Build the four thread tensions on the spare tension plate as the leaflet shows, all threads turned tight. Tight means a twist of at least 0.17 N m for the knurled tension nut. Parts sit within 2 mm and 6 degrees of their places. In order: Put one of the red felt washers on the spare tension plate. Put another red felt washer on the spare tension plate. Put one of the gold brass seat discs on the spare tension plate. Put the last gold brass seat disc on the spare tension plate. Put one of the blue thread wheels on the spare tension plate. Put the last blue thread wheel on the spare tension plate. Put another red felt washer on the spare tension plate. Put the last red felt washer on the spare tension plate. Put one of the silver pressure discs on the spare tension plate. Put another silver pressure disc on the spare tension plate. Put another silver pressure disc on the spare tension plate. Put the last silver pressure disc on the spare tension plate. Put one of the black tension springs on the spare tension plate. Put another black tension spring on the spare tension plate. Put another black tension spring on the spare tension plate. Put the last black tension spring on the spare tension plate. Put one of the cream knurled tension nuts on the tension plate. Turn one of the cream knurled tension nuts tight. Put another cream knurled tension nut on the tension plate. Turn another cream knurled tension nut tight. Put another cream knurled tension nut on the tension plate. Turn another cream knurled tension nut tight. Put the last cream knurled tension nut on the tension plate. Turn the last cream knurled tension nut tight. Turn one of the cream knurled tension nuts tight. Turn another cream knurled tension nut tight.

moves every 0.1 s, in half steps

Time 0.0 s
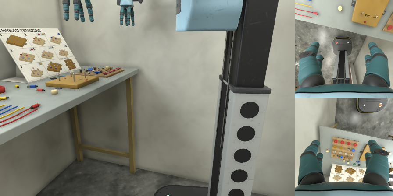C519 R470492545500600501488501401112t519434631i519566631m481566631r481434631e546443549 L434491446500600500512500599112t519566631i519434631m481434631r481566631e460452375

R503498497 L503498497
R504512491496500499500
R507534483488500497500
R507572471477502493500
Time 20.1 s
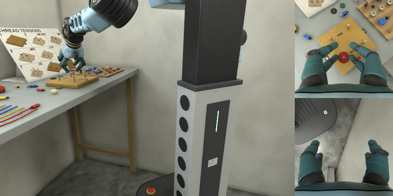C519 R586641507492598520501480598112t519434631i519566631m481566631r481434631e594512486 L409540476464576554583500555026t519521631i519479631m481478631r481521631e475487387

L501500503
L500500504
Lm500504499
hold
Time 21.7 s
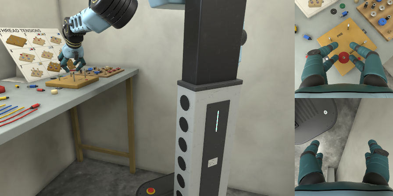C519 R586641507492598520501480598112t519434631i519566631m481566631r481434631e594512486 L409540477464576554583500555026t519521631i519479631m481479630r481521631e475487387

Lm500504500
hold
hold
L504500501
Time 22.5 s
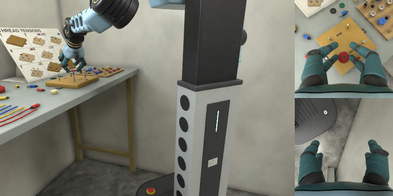C519 R586641507492598520501480598112t519434631i519566631m481566631r481434631e594512486 L410541477464576554583500555026t519521631i519479631m481479631r481521631e476487387

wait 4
L499502502
L499504502
L499506502
L502508501
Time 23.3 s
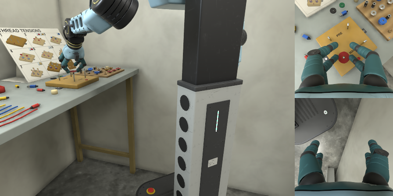C519 R586641507492598520501480598112t519434631i519566631m481566631r481434631e594512486 L410542477464576554583500555026t519521631i519479631m481479631r481521631e476487388

L502512501m500505498
L502516501
L502520501
L502520501
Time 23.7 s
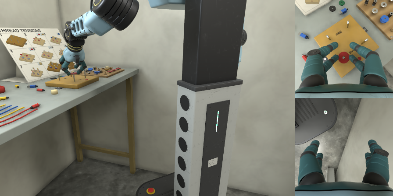C519 R586641507492598520501480598112t519434631i519566631m481566631r481434631e594512486 L410545477464576554583500555026t519521631i519479631m481479631r481521631e476488388

L500524500m500505499
L500528500
L500526500
L502522501
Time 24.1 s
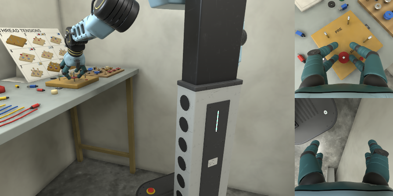C519 R586641507492598520501480598112t519434631i519566631m481566631r481434631e594512486 L410549477464576554583500555026t519521631i519479631m481479631r481521631e476489389

L500516500r500496498
L500512500
L500508500
hold
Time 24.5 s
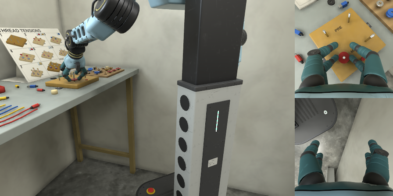C519 R586641507492598520501480598112t519434631i519566631m481566631r481434631e594512486 L410551477464576554583500555026t519521631i519479631m481479631r481521631e476490390

hold
L502500501t500506500i500494500m500498500r500502500
L502498501t500507500i500493500m500496500r500504500
Lm500495500r500505500
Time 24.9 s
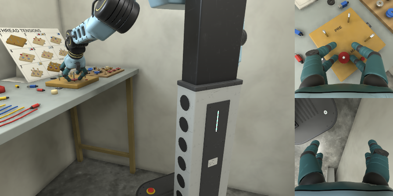C519 R586641507492598520501480598112t519434631i519566631m481566631r481434631e594512486 L410551477464576554583500555036t519526631i519474631m481477631r481524631e476490390

L500492500m500495500r500504500
L500472500m500496500r500503500
L503448503
L510422519500502500500e492488493
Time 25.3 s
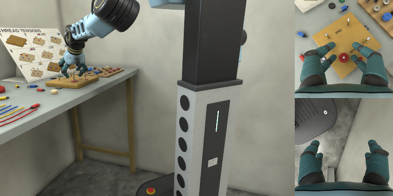C519 R586641507492598520501480598112t519434631i519566631m481566631r481434631e594512486 L410545477464577554583500555039t519528631i519472631m481473631r481527631e476489389

L522412543500504500500e482500502
Re497500501 L539426582500512500500e467522524
L553452616500518500500e452544550
L563476639500526500500
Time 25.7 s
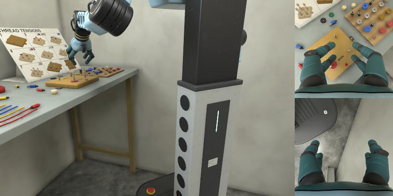C519 R586641507492598520501480598112t519434631i519566631m481566631r481434631e594512486 L417534492468577556587500549039t519528631i519472631m481472631r481528631e472492392

L567490647500532500500
L569502646501536498500
L569510646501536498500
L569520641501536498500
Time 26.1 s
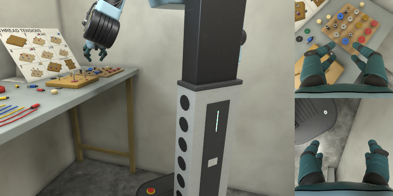C519 R586641507492598520501480598112t519434631i519566631m481566631r481434631e594512486 L429534518480577561595500530039t519528631i519472631m481472631r481528631e461502409

L569530637502536501500
L560542620502532501500
L550550597503526499500
L533552564501518498500
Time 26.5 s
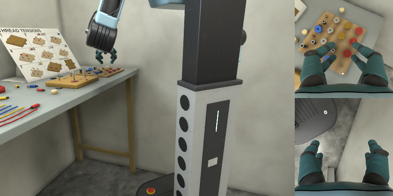C519 R586641507492598520501480598112t519434631i519566631m481566631r481434631e594512486 L439542538491577563599501513039t519528631i519472631m481472631r481528631e457507427

L520548536
L509534514
hold
hold
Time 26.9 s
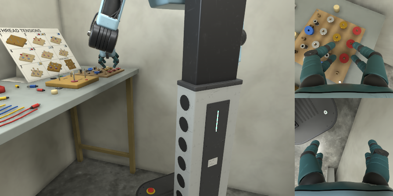C519 R586641507492598520501480598112t519434631i519566631m481566631r481434631e594512486 L441547541493577564599500511039t519528631i519472631m481472631r481528631e458508431

L503500499502502501500
hold
hold
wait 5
L501498496
